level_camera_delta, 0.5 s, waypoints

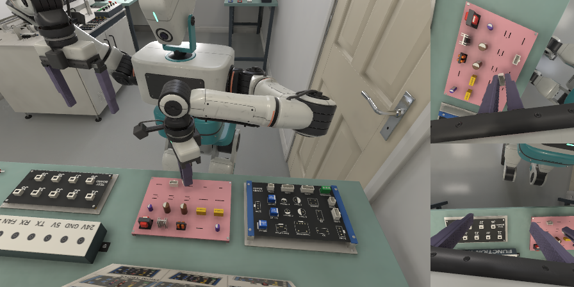R -345 342 524, 0 100 0, 97 0 -25, 128. L -88 504 393, -1 100 0, -43 0 90, 14. Base. Camera 583, -1 69 73, 100 1 0

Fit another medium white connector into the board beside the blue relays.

R500500500 L615501466500417499490 B500500500
